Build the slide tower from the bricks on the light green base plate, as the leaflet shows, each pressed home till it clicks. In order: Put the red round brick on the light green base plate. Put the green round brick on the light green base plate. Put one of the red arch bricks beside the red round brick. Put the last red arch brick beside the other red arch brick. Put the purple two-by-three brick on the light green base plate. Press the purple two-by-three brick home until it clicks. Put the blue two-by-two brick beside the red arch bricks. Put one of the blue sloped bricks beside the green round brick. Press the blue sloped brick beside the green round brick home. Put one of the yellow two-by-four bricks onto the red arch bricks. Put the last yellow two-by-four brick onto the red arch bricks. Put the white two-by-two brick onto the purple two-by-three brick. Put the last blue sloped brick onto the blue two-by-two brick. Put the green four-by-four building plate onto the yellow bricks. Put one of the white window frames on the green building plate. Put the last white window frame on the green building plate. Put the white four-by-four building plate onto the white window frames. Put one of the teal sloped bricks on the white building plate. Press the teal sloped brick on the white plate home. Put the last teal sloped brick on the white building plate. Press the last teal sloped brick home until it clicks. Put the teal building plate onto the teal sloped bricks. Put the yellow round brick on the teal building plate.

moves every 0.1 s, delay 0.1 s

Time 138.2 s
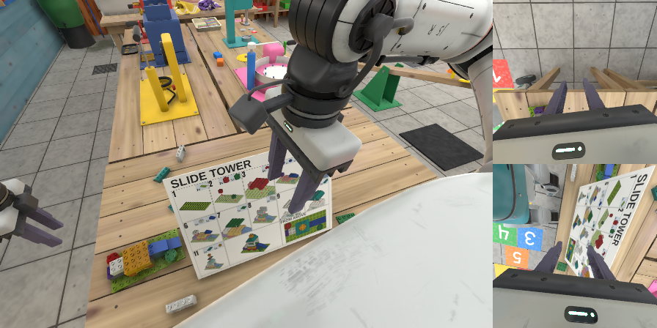C550 R520580298498600500459499591063e586527324 L370638298500600500454500589041e386572224 E471550

R555505525500502499500
R554509524500503499500
R554514523500503498500
R553519522500503499500
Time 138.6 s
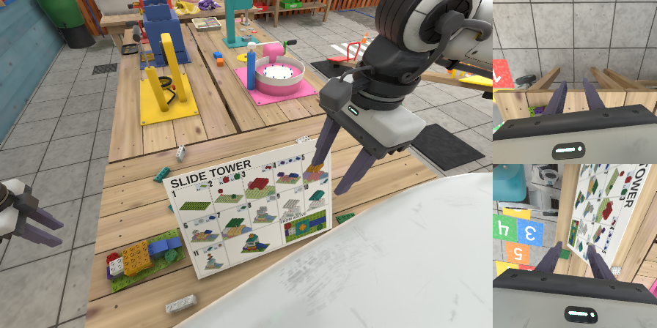C550 R543583308499600500463499593063e613533304 L370638298500600500454500589041e386572224 E471550

R551525519500503499500
R549531516500503499500e523504449
R544538513500503499500e517502455
R539543510501504499500e511499462 Le501500500
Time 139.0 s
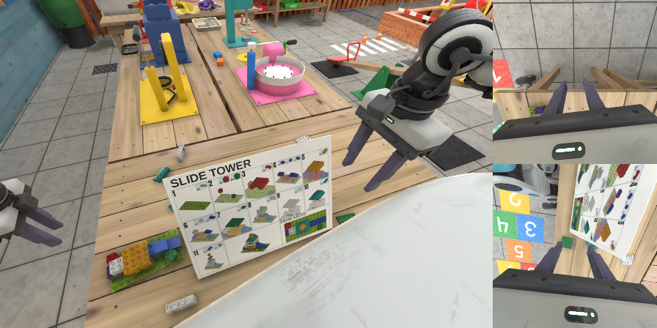C550 R564594316499600499467500594063e628535280 L370637298500600500454500589041e386572224 E471550

R534548504501504499500e507496470
R527552499500503500500e505495478
R520554496500503500500e502494490
R514555493501503499500e500496500
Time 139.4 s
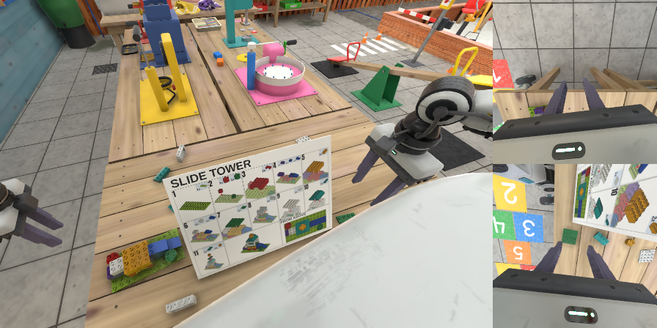C550 R578616317499600499472500596063e631535267 L370638298500600500454500589041e387572224 E471550

R508553492501503499500e498499510
R504549493501503500500e497502515
R501541495e497502517
R500532496500501500500e496504518
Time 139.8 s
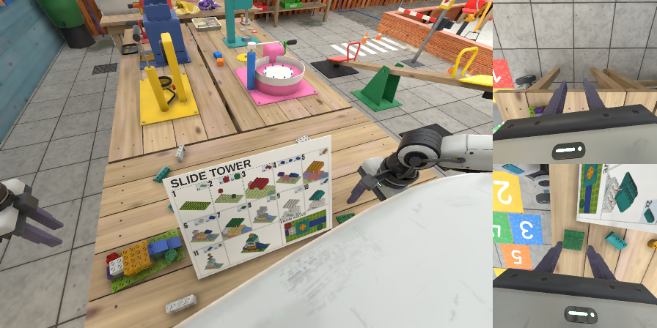C550 R581639314500600500476500597063e631534270 L370637298500600500454500589041e387572224 E471550

R500522498
R500514500
R500507500
hold
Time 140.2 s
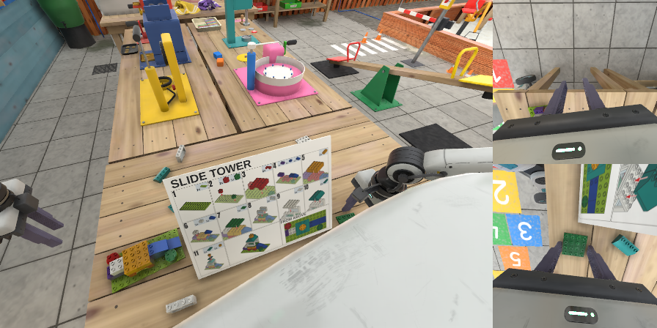C550 R581648313500600500476500597063e629535277 L370638298500600500454500589041e387572224 E471550

hold
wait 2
R501504500
R502507500
R502509500
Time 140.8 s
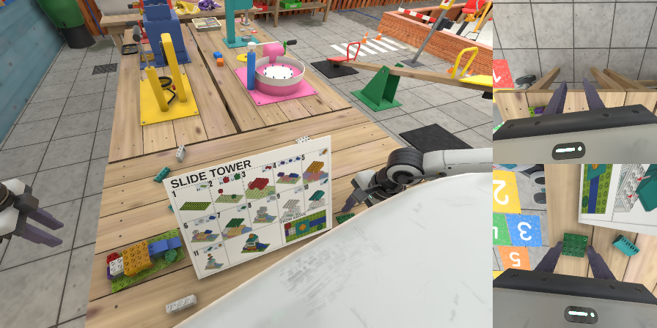C550 R581649313500600500476500597063e629535278 L370638298500600500454500589041e387572224 E471550

R501508500
R500505500
R500502500
hold
